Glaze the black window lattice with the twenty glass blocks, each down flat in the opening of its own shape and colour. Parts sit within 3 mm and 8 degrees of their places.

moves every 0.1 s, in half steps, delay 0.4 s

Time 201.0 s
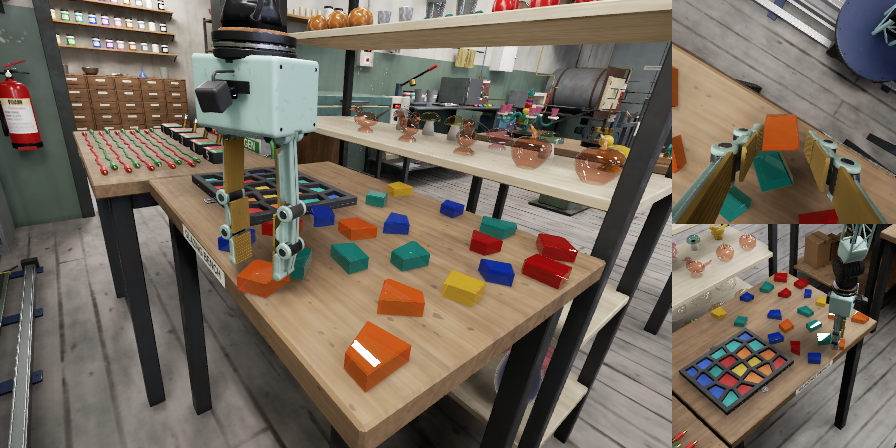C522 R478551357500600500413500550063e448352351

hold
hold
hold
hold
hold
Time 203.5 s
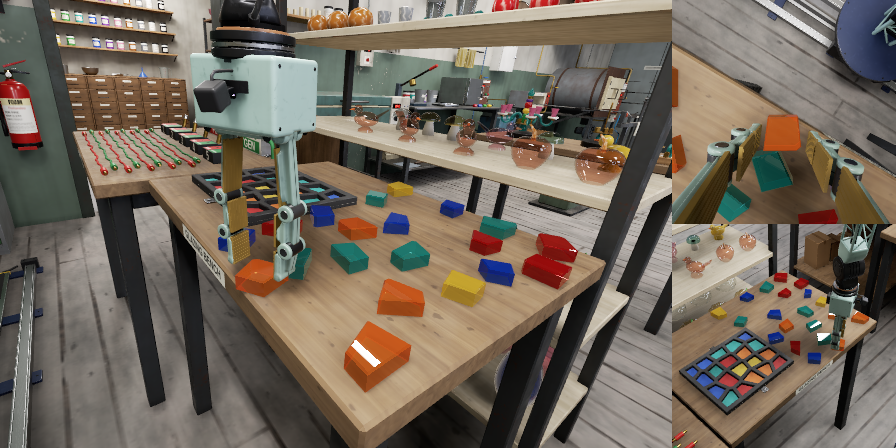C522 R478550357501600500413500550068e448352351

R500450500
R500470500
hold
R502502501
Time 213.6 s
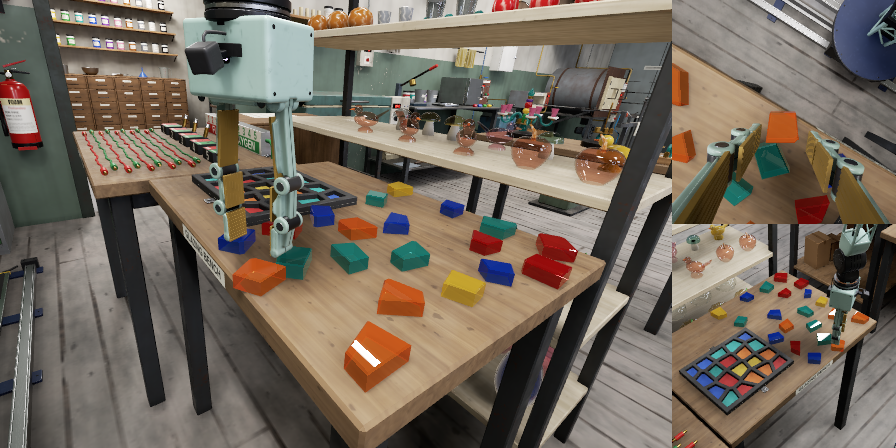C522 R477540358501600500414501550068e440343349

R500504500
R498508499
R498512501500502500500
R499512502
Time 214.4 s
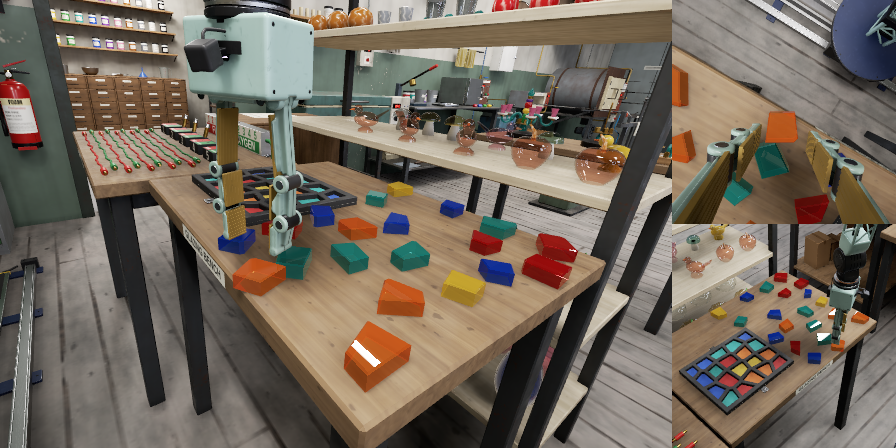C522 R476542358501600500414500551068e441345350

R500516500
R499532498
R501538498
R498530499500498500495
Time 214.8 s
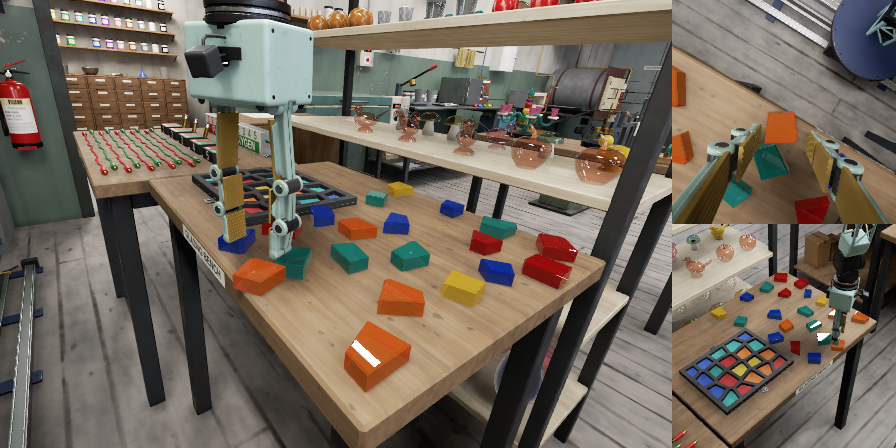C522 R476543358501600500414501551068e442345350

R499520502
R500510500500500500500
R500504500
hold
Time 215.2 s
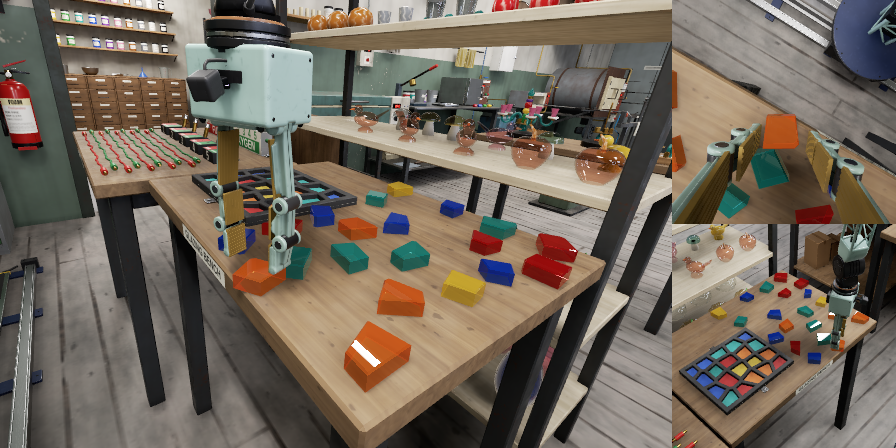C522 R476549358500600500414500551068e447351351

hold
R500500500500500500485
hold
hold
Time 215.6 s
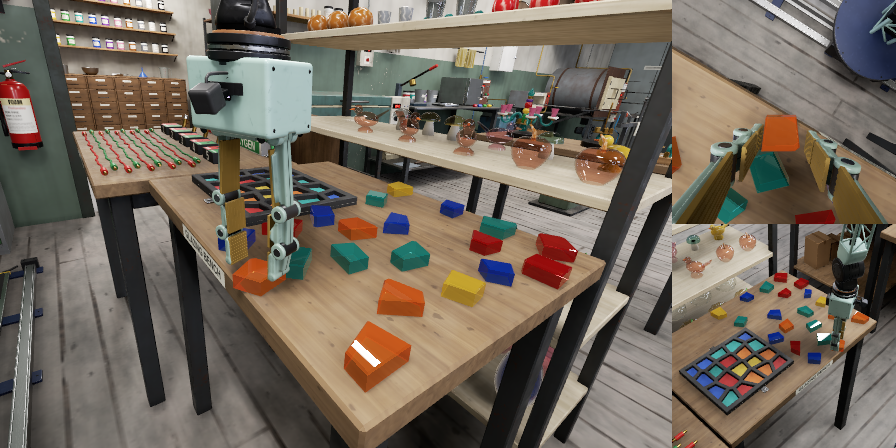C522 R476551358500600500414500551063e448352352

hold
hold
hold
R500500500
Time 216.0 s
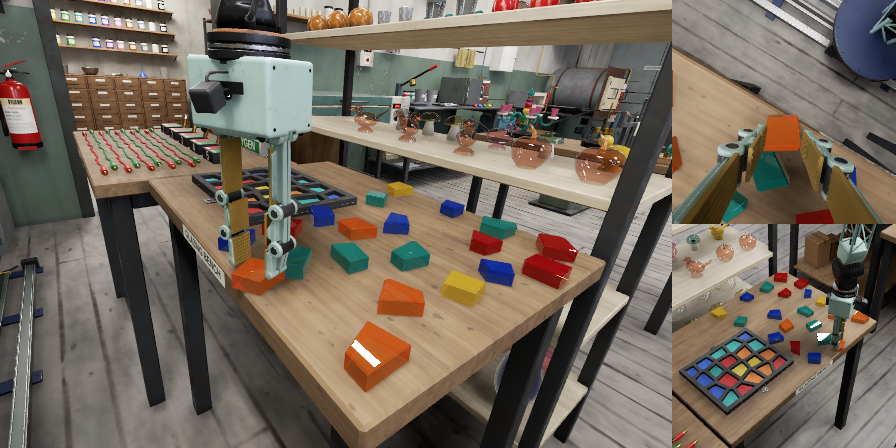C522 R476550358501600500414501551051e448352351

hold
hold
hold
R500500500
hold
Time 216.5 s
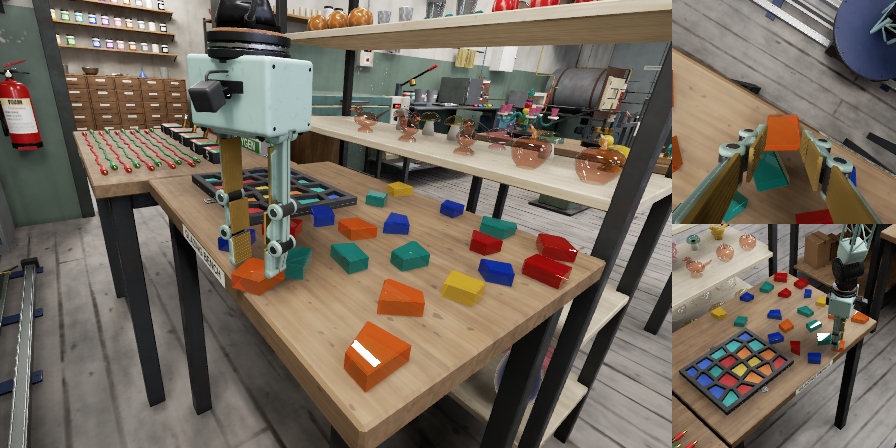C522 R476550358501600500414500551049e448351351

hold
hold
hold
R500500500500500500519
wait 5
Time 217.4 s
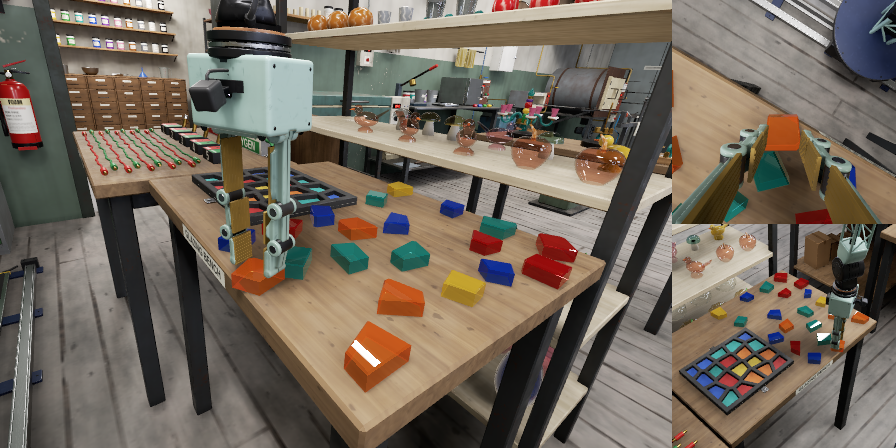C522 R476550358500600500414500551053e448351351

R500492500
R498476499
R498458499
R500448500
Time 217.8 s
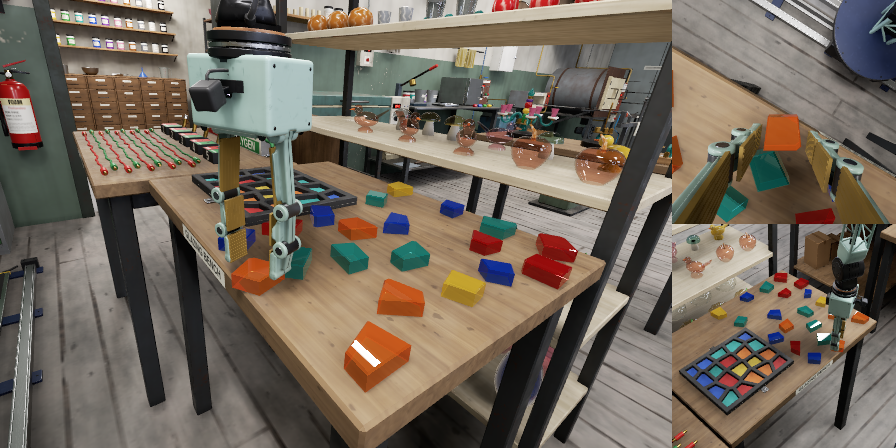C522 R476550358500600500414500551067e448351351

R500456500
hold
hold
hold
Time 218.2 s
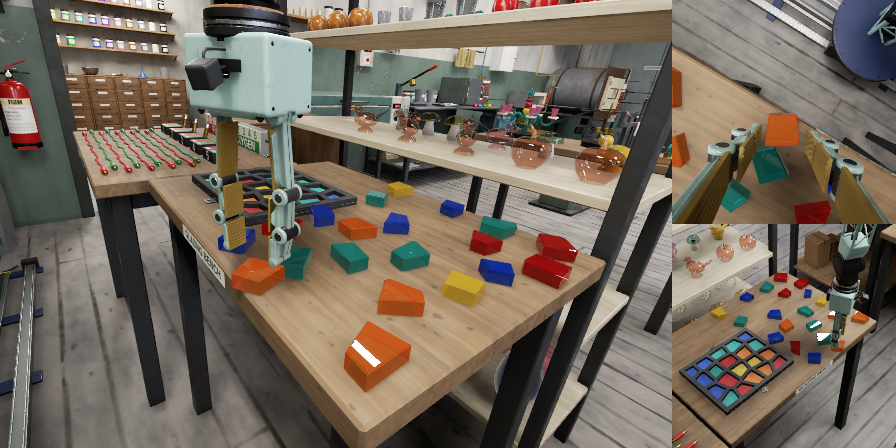C522 R476542358501600500414501551067e442345350

hold
R500502500
R498504499
R498508499
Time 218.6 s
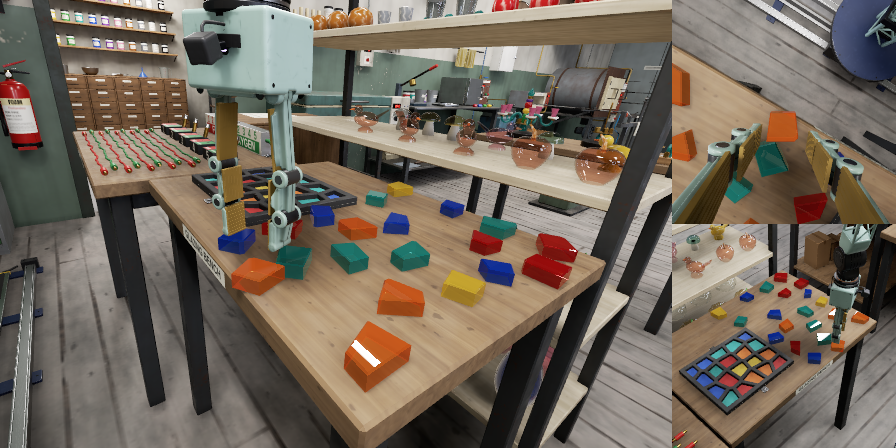C522 R476540358500600500414500551067e440343349

R496510499500502500500
R496512499
R498510499
hold
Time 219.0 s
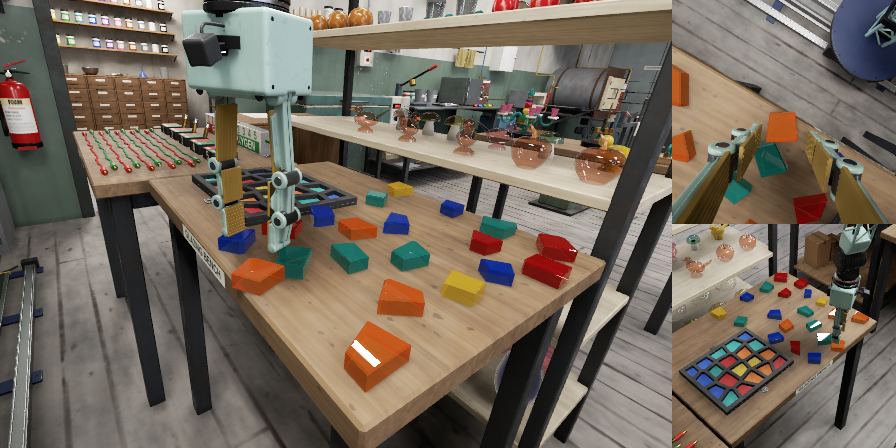C522 R476541358500600500414500551067e440344350

hold
hold
R500516500
R500532500
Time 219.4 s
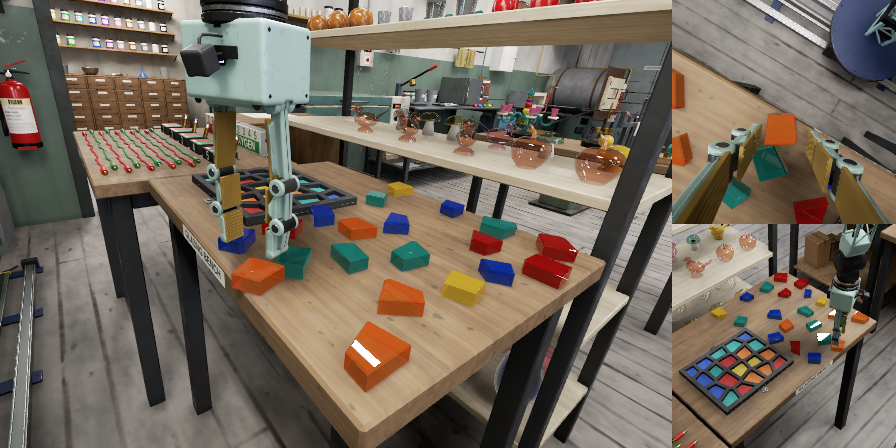C522 R475543358500600500414500551067e442345350

R500536500
R498530499500500500496
R500520500
R500512500
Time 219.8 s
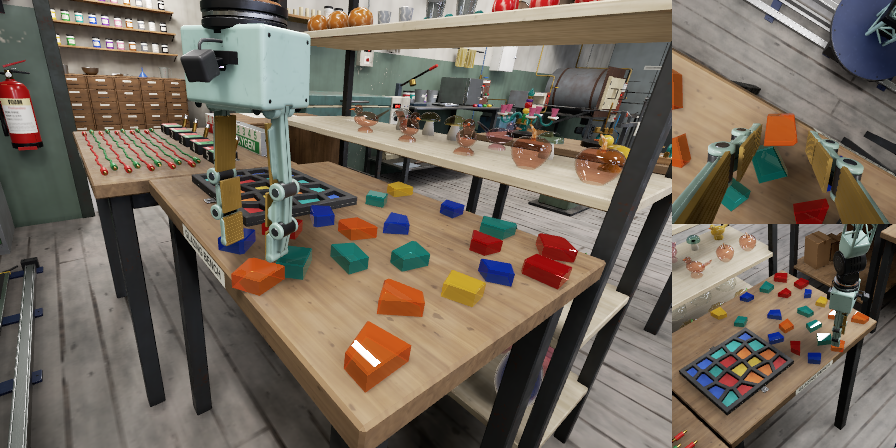C522 R476547358500600500414500551067e444348351

hold
hold
hold
R500500500500500500485
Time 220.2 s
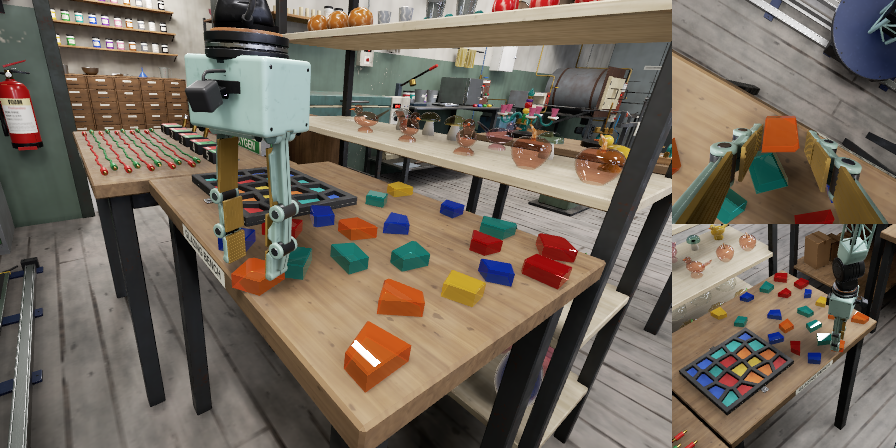C522 R475551358500600500414500551063e448352351

hold
R500502500
hold
hold
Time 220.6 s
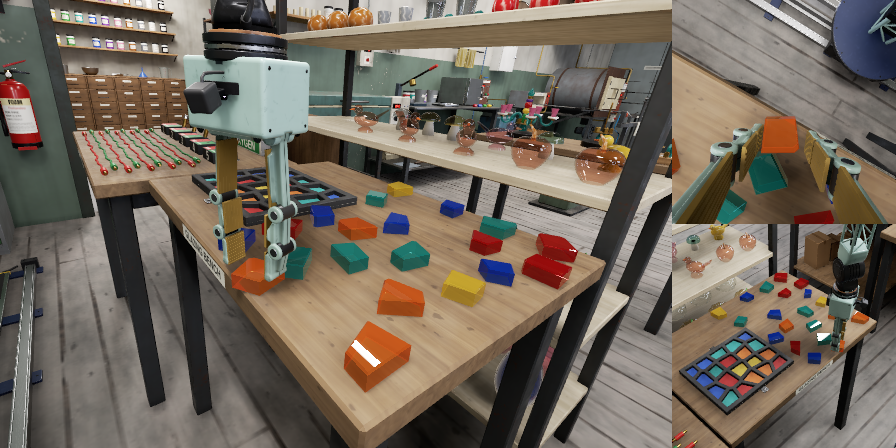C522 R475551358500600500414500551055e448352351

hold
R500500500
hold
hold
hold
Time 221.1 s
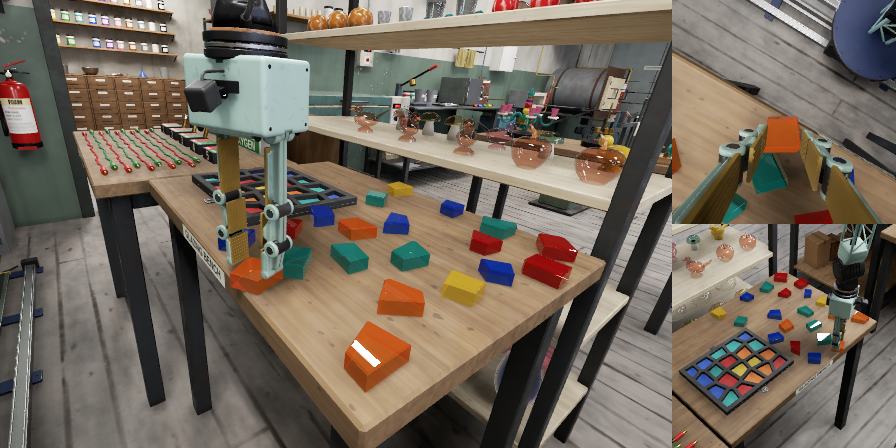C522 R475550358500600500414500551050e448351351

R500500500
hold
hold
hold
hold
R500500500500500500520
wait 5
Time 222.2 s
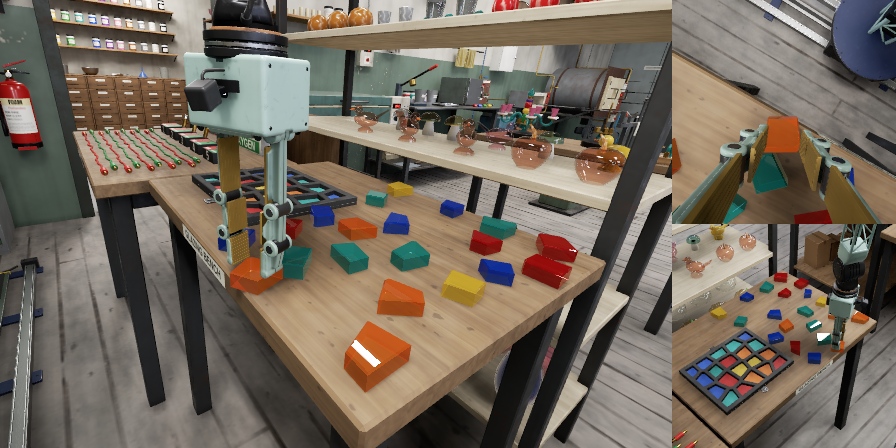C522 R475550358500600500414500551048e447351351

R500492500
R500476500
R500458500
R500448500
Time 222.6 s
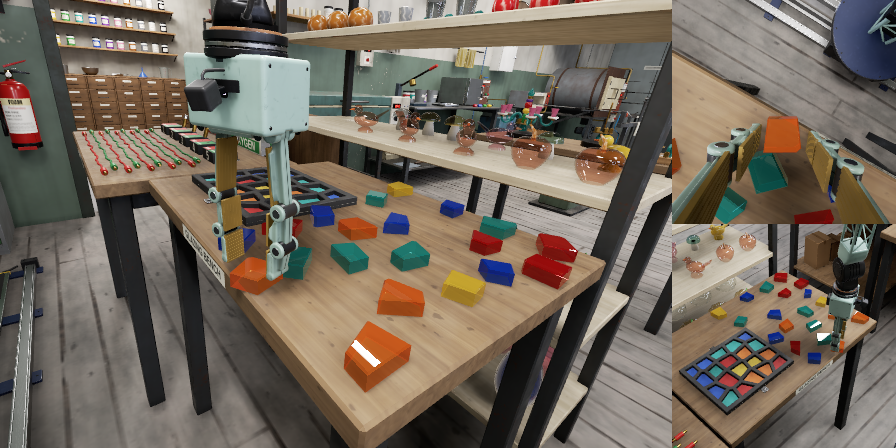C522 R475550358500600500414500551068e447351351

R500458500
R500478500
hold
hold
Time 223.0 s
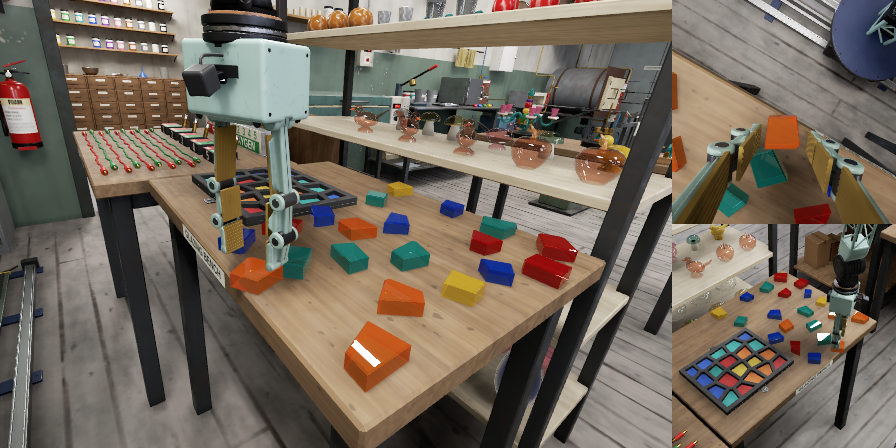C522 R475542358500600500414500551068e441345350

R500504500
R499506502
R498508501
R496510501
